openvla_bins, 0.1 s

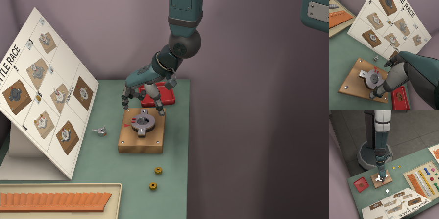R -58 -4 1293, 4 78 62, -94 -17 28, 59, tips 15 -5 125, 15 94 126, 6 44 75. Base. Camera 861, -4 -80 -60

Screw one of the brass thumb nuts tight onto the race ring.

128 131 124 130 123 131 125 128 131 128 128 125 128 128 128 128 128 128 128
